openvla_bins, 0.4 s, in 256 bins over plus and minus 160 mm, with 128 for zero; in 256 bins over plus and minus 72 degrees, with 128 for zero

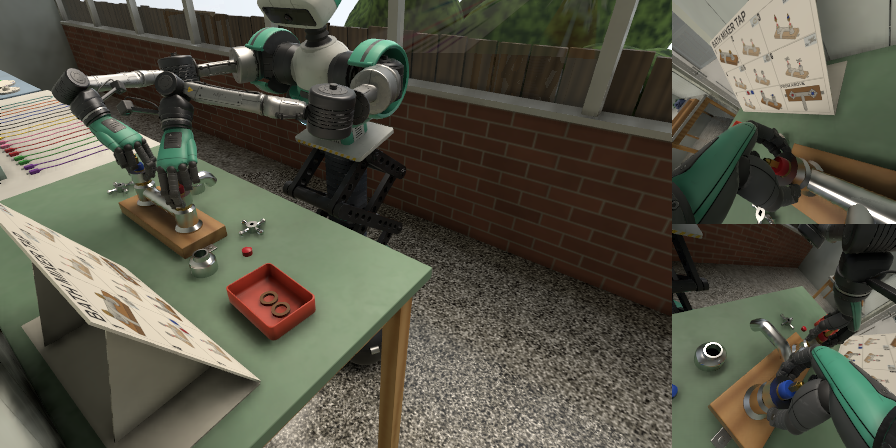R -466 -124 955, 4 82 57, 91 20 -35, 40, tips 15 18 125, 24 73 126, 6 73 126, -10 41 66, -22 39 60. L -332 -59 854, 4 83 56, -11 -55 83, 40, tips 15 -18 125, 24 -73 126, 7 -73 126, -10 -40 66, -21 -39 59. Base. Camera 1380, -4 -82 -56

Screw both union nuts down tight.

128 129 128 130 164 153 64 129 136 126 127 127 127 128 127 126 128 128 126 128 128 126 127 128 128 130 164 152 65 129 121 126 128 129 127 127 128 127 128 128 126 128 128 126 128 128 128
